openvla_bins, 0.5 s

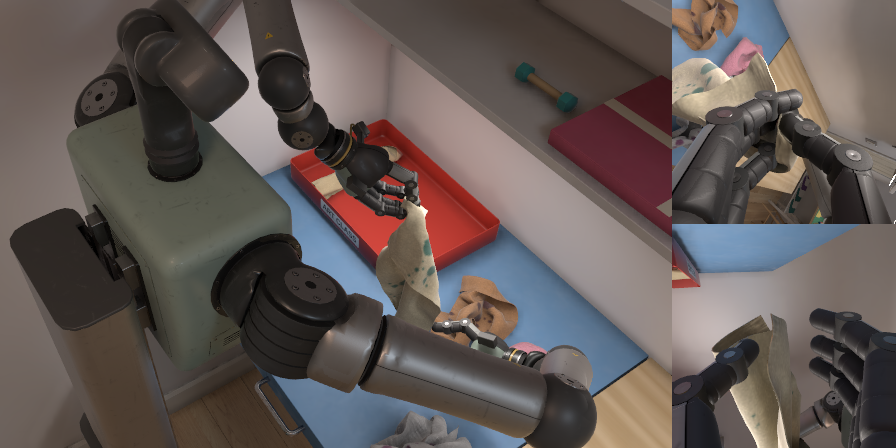R 178 214 1430, -81 -20 54, -54 60 -58, 42, tips 0 -30 145, 23 29 147, 0 30 146, -23 28 147. L 121 -37 1270, 73 48 48, 67 -40 -62, 0, tips 0 5 144, 23 5 144, 0 -11 149, -23 7 143. Base. Camera 1349, 1 -69 -73

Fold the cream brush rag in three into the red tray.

117 126 136 128 128 128 79 128 124 129 128 129 129 128 128 128 128 130 128 128 128 128 128 128 128 0 128 128 128 128 128 128 128 128 128 128 128 128 128 128 128
